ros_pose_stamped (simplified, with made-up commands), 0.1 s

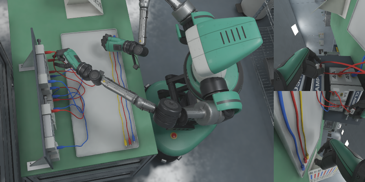R 494 -269 55, 13 -84 -53, 99 12 4, 9, tips 15 30 124, 16 64 125, 6 44 75, -10 40 66, -21 39 60. L 755 -126 180, 85 -19 -50, 1 94 -35, 8, tips 15 -30 124, 15 -63 126, 6 -43 73, -10 -41 64, -22 -39 58. Base. Camera 720 570 1592, -19 -33 -93, -97 20 13
right_pose: {position: {x: 0.4936, y: -0.2692, z: 0.0550}, orientation: {x: 0.587, y: 0.650, z: -0.306, w: 0.374}}
right_gripper: {position: 0.0088}
right_thumb: {thumb_x: 0.0152, thumb_y: 0.0300, thumb_z: 0.1241}
right_index: {index_x: 0.0156, index_y: 0.0637, index_z: 0.1249}
right_middle: {middle_x: 0.0058, middle_y: 0.0439, middle_z: 0.0747}
right_ring: {ring_x: -0.0096, ring_y: 0.0403, ring_z: 0.0661}
right_little: {little_x: -0.0209, little_y: 0.0388, little_z: 0.0596}
left_pose: {position: {x: 0.7554, y: -0.1264, z: 0.1797}, orientation: {x: -0.085, y: 0.861, z: -0.159, w: 0.475}}
left_gripper: {position: 0.0082}
left_thumb: {thumb_x: 0.0148, thumb_y: -0.0301, thumb_z: 0.1243}
left_index: {index_x: 0.0153, index_y: -0.0633, index_z: 0.1256}
left_middle: {middle_x: 0.0059, middle_y: -0.0434, middle_z: 0.0729}
left_ring: {ring_x: -0.0097, ring_y: -0.0409, ring_z: 0.0635}
left_little: {little_x: -0.0215, little_y: -0.0388, little_z: 0.0584}
base: {forward: 0.0000, left: 0.0000, turn_left: 0.000}

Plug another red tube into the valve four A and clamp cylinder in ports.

right_pose: {position: {x: 0.4936, y: -0.2691, z: 0.0549}, orientation: {x: 0.587, y: 0.650, z: -0.306, w: 0.374}}
right_thumb: {thumb_x: 0.0152, thumb_y: 0.0298, thumb_z: 0.1238}
right_index: {index_x: 0.0151, index_y: 0.0640, index_z: 0.1249}
right_middle: {middle_x: 0.0057, middle_y: 0.0439, middle_z: 0.0748}
right_little: {little_x: -0.0207, little_y: 0.0388, little_z: 0.0597}
left_pose: {position: {x: 0.7541, y: -0.1261, z: 0.1799}, orientation: {x: -0.086, y: 0.860, z: -0.158, w: 0.478}}
left_gripper: {position: 0.0091}
left_thumb: {thumb_x: 0.0148, thumb_y: -0.0293, thumb_z: 0.1243}
left_index: {index_x: 0.0149, index_y: -0.0642, index_z: 0.1257}
left_middle: {middle_x: 0.0060, middle_y: -0.0433, middle_z: 0.0743}
left_ring: {ring_x: -0.0096, ring_y: -0.0406, ring_z: 0.0656}
left_little: {little_x: -0.0214, little_y: -0.0389, little_z: 0.0601}
base: {forward: -0.0001, left: 0.0000, turn_left: 0.000}
